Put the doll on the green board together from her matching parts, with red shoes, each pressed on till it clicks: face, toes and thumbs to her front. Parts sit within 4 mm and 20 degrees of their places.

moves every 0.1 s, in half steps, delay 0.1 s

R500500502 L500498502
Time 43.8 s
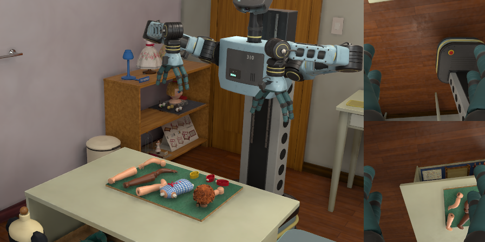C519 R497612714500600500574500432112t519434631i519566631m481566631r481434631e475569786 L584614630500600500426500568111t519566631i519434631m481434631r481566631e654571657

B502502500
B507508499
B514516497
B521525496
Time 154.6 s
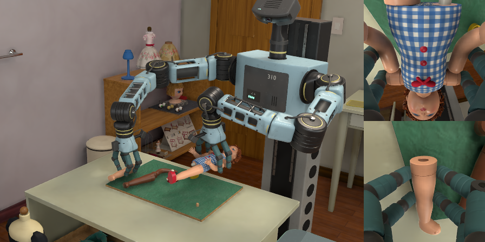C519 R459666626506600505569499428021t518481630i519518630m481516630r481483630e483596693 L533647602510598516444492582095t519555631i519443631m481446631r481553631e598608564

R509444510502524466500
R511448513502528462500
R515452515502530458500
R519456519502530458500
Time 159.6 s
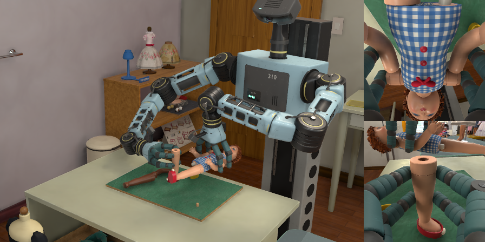C519 R501655621576499435435501424021t519481630i519518630m481516630r481483630e488621718 L534647602509598516444492582095t519555631i519443631m481446631r481553631e598607564

R502506502
R502494502
R502476502
R502458500498500504500
R502446494493498514500
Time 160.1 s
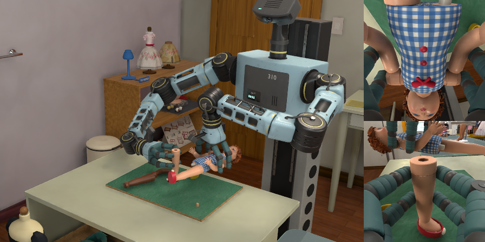C519 R501655621576499435435501424021t518480630i519518630m481516630r481483630e488620719 L533647602510598516444492582095t519555631i519443631m481446631r481553631e598608564

R501450486485496527500
R501464474482494535500
R500476466478492541500
R500486460478492543500
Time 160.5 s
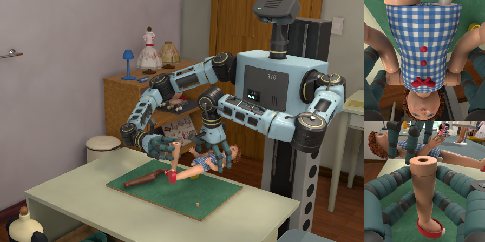C519 R501647618577505436437487423021t518480630i519518630m481516630r481483630e486616719 L533647602510598516444492582095t519555631i519443631m481446631r481553631e598607564

R500492458479494545500
R500496458478494543500
R500500458479494545500
R500502458477494545500
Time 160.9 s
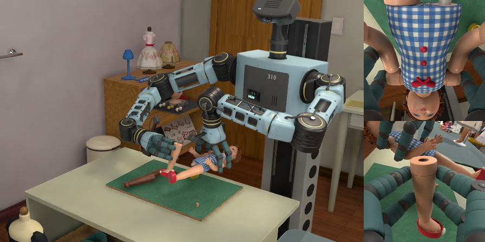C519 R500646612577515438444467424021t518480630i519518630m481516630r481483630e485615715 L533647602510598516444492582095t519555631i519443631m481446631r481553631e598607564

R500502458477494545500
R502502458478492543500
R500502458479494545500
R500502458479494545500
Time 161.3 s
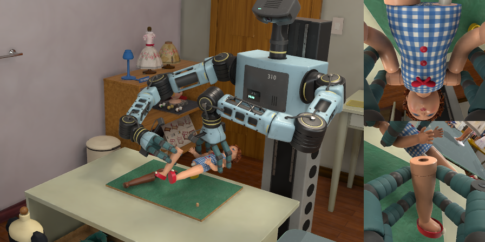C519 R500647606574525438458446427021t518480630i519518630m481516630r481483630e485614710 L533647602510598516444492582095t519555631i519443631m481446631r481553631e598607564

R500504460479494545500
R502502460479494545500
R502504460478494543500
R502502458476492543500
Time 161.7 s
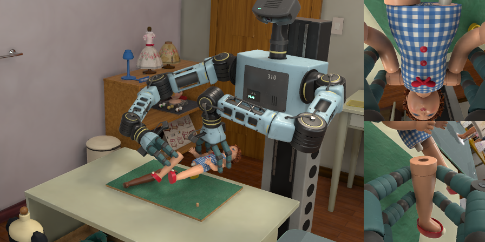C519 R499648599569535437476430433021t518480630i519518630m481516630r481483630e485613705 L533647602510598516444492582095t519555631i519443631m481446631r481553631e598607564

R502502458477492545500
R504504458477494545500 Lt499465499i501555493m501554492r501447491
R508504461479494545500 Li501555493m501554492r501447491
R514502465478494543500 Li501555493m501554492r501447491
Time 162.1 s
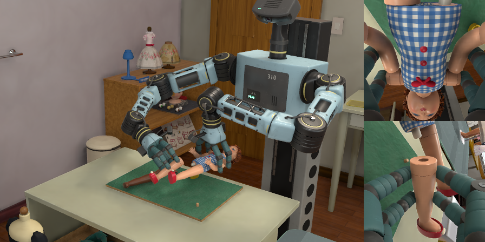C519 R499649592563543435497418442021t518480630i519518630m481516630r481483630e485612701 L533647602510598516444492582095t518555631i519443631m481446631r481553631e598607564

R523500475480494541500 Li501555493m501554492r501447491
R534498494484496531500
R543496512489498521500
R535494518
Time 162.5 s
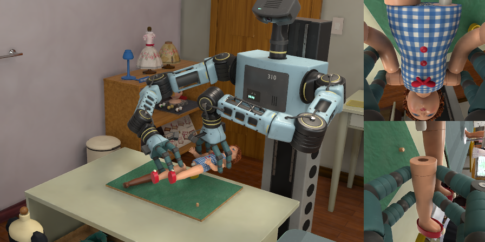C519 R503650588554549432518414452021t518480630i519518630m481516630r481483630e484611701 L533647602510598516444492582095t518555631i519443631m481446631r481553631e598607564

hold
hold
hold
hold
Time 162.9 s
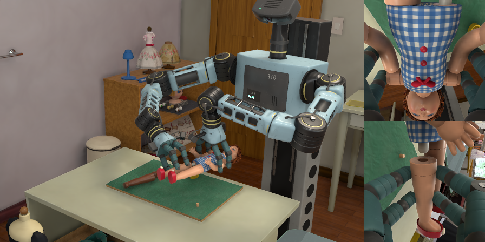C519 R506649590553550431521414454021t518480630i519518630m481516630r481483630e484610703 L533647602510598516444492582095t518555631i519443631m481446631r481553631e598607564

R504498504502500500500
R508496506
R510496507
R512496507
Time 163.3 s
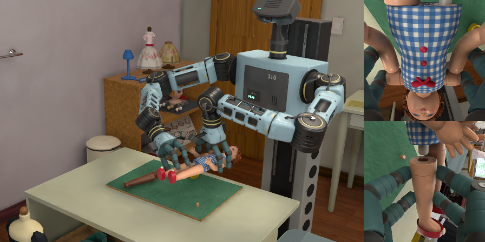C519 R506649590553550431521414453021t518480630i519518630m481516630r481483630e484610703 L533647602510598516444492582095t518555631i519443631m481446631r481553631e598607564

R512496507
R512498507
R513498509
R513498509
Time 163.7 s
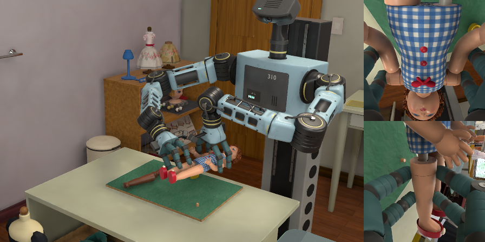C519 R508649591553550431521414453021t518480630i519518630m481516630r481483630e484609705 L533647602510598516444492582095t518555631i519443631m481446631r481553631e598607564

R513498509 L498498498
R513496509 L494498496
R513496509 L492500494
R515498509 L492500492
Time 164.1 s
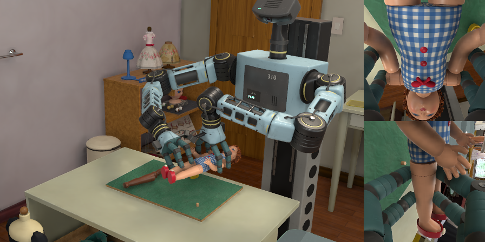C519 R509649592552550431521414453021t518480630i519518630m481516630r481483630e483609706 L533647602510598516444492582095t518555631i519443631m481446631r481553631e597607564

R516498507 L492500492
hold
R512498503 L498498496
R508498502 L500496498
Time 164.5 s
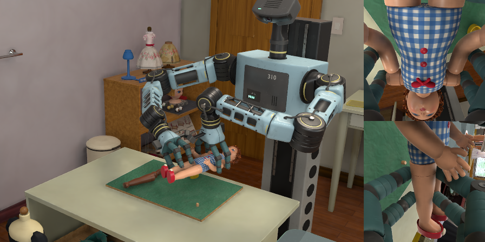C519 R509649593551550430521414453021t518480630i519518630m481516630r481483630e483609707 L533647602510598517445492583095t517555631i519443631m481445631r481552631e597607565

R506498498 L504496500
R502498496 L506496502
L506498504
hold
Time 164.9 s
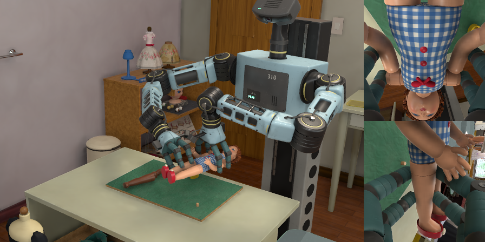C519 R509649592552550431521414453021t518480630i519518630m481516630r481483630e483609706 L533647602509598516444492582095t518555631i519443631m481446631r481552631e597607564

hold
R498498500 L504498502
L504498502
hold
Rt500521490i500468482m500469482r500532482
R500498500t500507498i500488496m500489496r500512496 L502498502
R502498502t500499500i500501500m500501500r500499500 L502498500
Rt500497500i500503500m500503500r500497500 L500498500
R500498502t500495500i500505500m500505500r500495500
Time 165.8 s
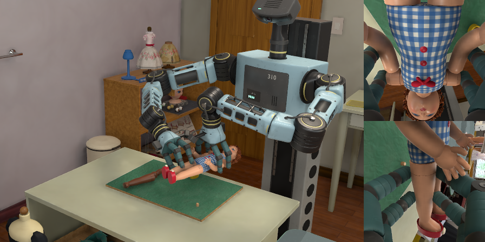C519 R509649592553550431521414453026t518478630i519520631m481518630r481481631e483609706 L533647602510598516443492582095t518555631i519443631m481446631r481552631e597608564

R494494506t500491500i500509500m500511500r500490500
R485490511t500491500r500489500 L502498500
R473482520t500496500r500493500
R463474526t500500501 L502500500
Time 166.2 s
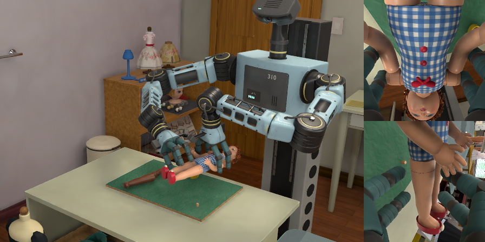C519 R507648593553550431521414453043t518469630i519528631m481528631r481471631e483609707 L533647602510598516444492582095t518555631i519443631m481446631r481552631e597608564

R456464535 L496510502498508500500
R450458541 L488522503496516500500
R450452545 L478540505492526498500
R449448547 L474552505490534499500e463502524
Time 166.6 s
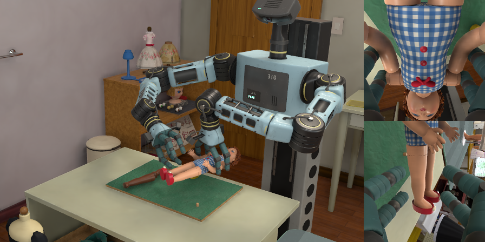C519 R501643598552550431521414453042t518471631i519529631m481529631r481471631e483607711 L532649602511598515447493585095t518555631i519443631m481446631r481552631e596608565

R451446549 L476560505488538497500
R451446551 L482560505490536499500
R455444551 L490560503492528498500
R457446549 L496556502494518500500
